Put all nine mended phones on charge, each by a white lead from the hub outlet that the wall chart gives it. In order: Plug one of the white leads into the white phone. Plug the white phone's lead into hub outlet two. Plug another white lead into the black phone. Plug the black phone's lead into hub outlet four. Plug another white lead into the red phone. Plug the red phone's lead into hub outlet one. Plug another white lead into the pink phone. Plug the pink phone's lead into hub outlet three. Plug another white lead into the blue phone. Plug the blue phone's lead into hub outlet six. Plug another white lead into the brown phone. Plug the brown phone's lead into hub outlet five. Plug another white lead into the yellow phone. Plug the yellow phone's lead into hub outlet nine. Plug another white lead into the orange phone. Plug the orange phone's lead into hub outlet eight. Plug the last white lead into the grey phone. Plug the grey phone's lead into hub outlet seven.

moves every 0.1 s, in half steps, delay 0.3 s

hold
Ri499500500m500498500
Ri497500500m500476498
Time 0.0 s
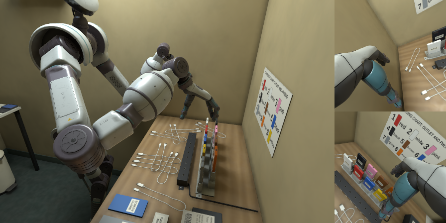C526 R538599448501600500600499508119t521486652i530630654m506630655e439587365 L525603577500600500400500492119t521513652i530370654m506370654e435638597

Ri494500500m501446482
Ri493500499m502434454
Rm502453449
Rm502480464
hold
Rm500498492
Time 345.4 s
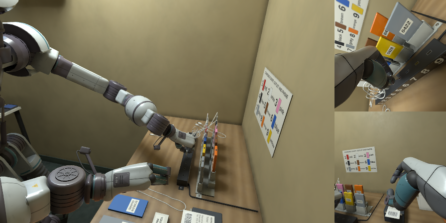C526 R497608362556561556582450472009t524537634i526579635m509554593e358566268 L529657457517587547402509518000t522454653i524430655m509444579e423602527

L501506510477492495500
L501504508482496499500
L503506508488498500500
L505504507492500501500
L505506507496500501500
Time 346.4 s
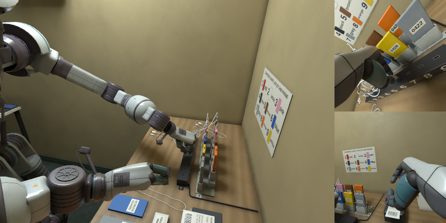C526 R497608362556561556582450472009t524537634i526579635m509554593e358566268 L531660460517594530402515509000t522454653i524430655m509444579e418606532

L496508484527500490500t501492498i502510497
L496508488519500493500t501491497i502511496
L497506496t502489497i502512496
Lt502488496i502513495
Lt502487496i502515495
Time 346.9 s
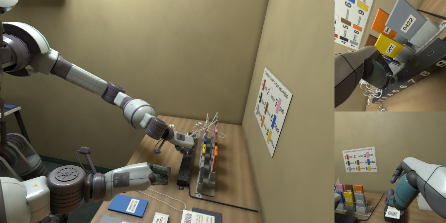C526 R497608362556561556582450472009t524537634i526579635m509554593e358566268 L530660458522586547403519513000t522454653i525430655m509444579e421606526

Lm500500499
hold
L500504502499498496500t502485495i503516494
L499506504499498492500
L499508504499498492500
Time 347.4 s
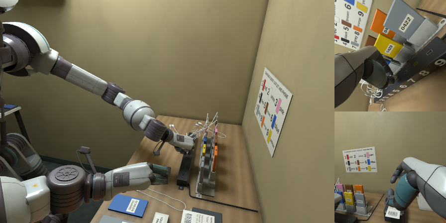C526 R497608362556561556582450472009t524537634i526579635m509554593e358566268 L530661458523585547403519513000t522453653i524431655m509444578e421606526

L498510500499498494500
L500510500499498496500
L500512502499498496500
hold
L501510504
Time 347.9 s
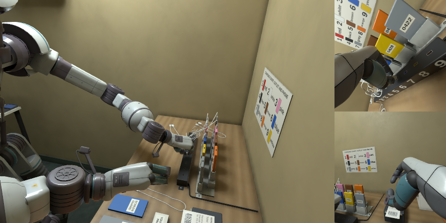C526 R496608362556561556582450472009t524537634i526579635m509554593e358566268 L530661458527584547404525511000t521453653i525431655m509444578e420607526

hold
hold
Lt504486495
L503512504t505481493i504521491
L505516505t505480493i504522491
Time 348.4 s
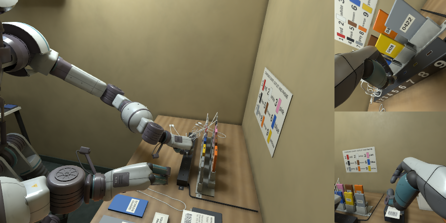C526 R496608362556561556582450472009t524537634i526579635m509554593e358566268 L530661458528584547404526510000t521453653i525431655m509444578e419608526

L505518505500498498500
L501520504499498496500i500523490
L499522504
L501522504
L503520508t508483494i504523491
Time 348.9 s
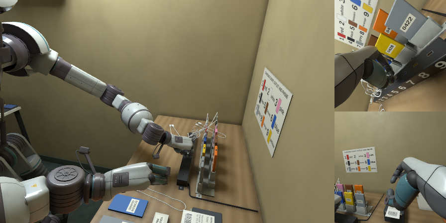C526 R496608362556561556582450472009t524537634i526579635m509554593e358566268 L530662458529583547405528509000t521450652i527430655m509444578e419609526

L503522510
hold
hold
Lt509483494
hold
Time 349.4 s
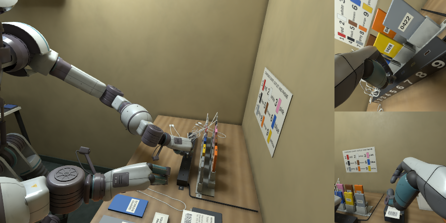C526 R496608362556561556582450472009t524537634i526579635m509554593e358566268 L530663458530583547405529509000t519451652i524430655m509444578e418609526

hold
L503510506501500508500t505491497i502512496
L503504504502502512500t499500500i500501500
L503500504504504514500t500501500i500499500
L500496502504504514500e514482500
L499494496t501500500i500500499
L499492490t500501500i500500499
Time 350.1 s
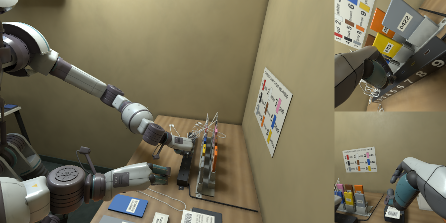C526 R497608362556561556582450472009t524537634i526579635m509554593e358566268 L530663458525585547403522511000t519452652i524428656m509444578e420608526

L491490483t500504500i499495500m500500501
L485484478t501510500i499491499m500500502
L469474480t502509501m500502509
L451466485i500497500m500501506
L429454496m500501509e488496532
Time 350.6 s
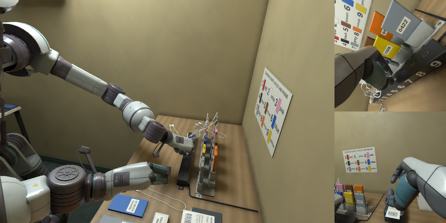C526 R497607362556561556582450472009t524537634i526579635m509554593e358566268 L528660455522585548403519512003t519457652i523423655m509444579e421606524

L414448504m500500506e484494543
L415450510i500501500m500500506e482498541
L425460509e483500533
L446470506
L466480505
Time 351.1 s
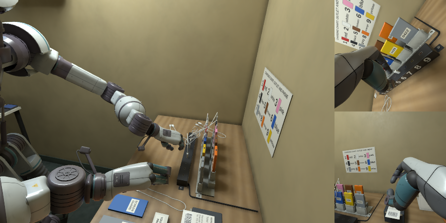C526 R497607362556561556582450472009t524537634i526579635m509554593e358566268 L509647454523585547403520513010t521463653i523420655m509446591e417606534

L482494503
hold
hold
hold
hold
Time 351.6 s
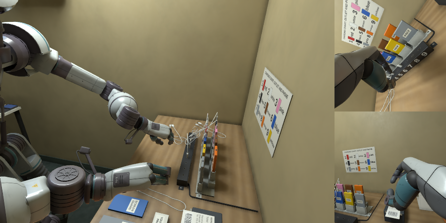C526 R497608362556561556582450472009t524537634i526579635m509554593e358566268 L501643455523585548403519513010t521463653i523420655m509446592e415606537

L500502498500500502500
L497506492499504504500
L492512485497510507500
L485518480497516508500
L480522473496520511500
L475524465492524513500
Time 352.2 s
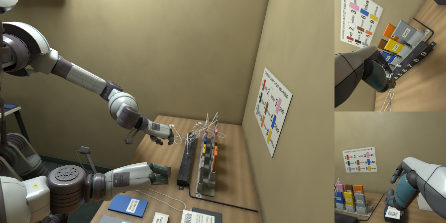C526 R497608362556561556582450472009t524537634i526579635m509554593e358566268 L500643454522586547402517514010t521463653i523420655m509446592e415606537

L469526456488530514500
L462526449486534514500
L451526442484538516500e478516515
L442522436480542517500e474518518
L435518431476546516500e473516520
